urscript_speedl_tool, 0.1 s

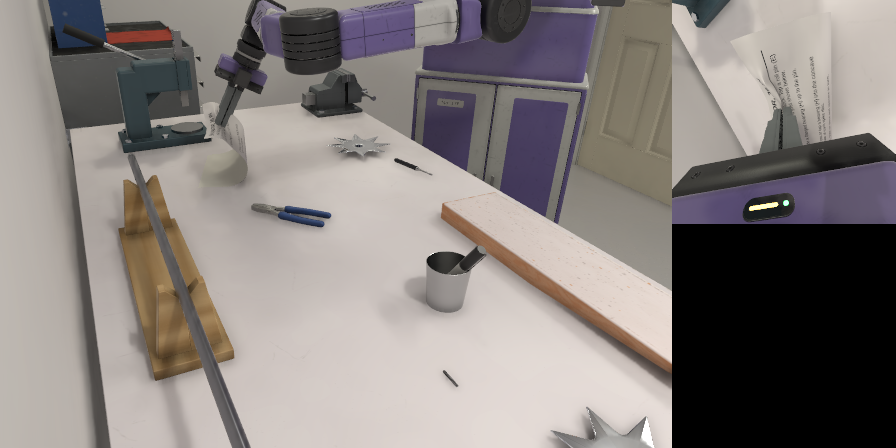R -269 406 1289, -43 89 -13, 86 45 23, 2. Camera 541, 0 47 88, 100 -1 0

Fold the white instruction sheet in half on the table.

speedl(in_tool([0.009, 0.041, 0.099, -1.13, 0.10, 0.21]), a=5)
rq_move(243)
